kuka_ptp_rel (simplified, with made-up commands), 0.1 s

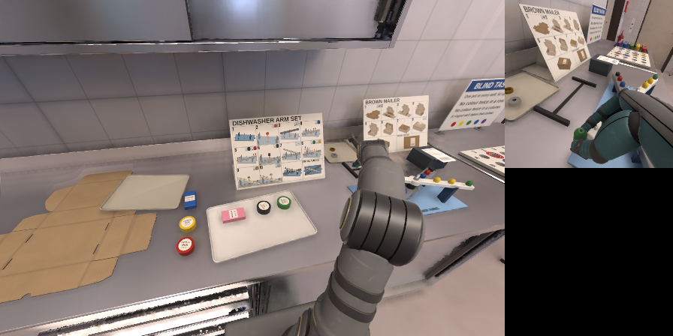R joints 37 18 -3 87 -16 28 72, 503 -372 145, 57 2 -82, 3 -100 0, 6, tips 13 26 105, 13 51 105, 5 37 56. Torso joints 462. Base. Camera 25 141 564, 78 -16 -61, -20 -98 0

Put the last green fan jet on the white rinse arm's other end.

PTP_REL {A1 1.14, A2 1.00, A3 -0.36, A4 -0.82, A5 0.65, A6 -0.16, A7 -0.63}
GRIP(0.0)
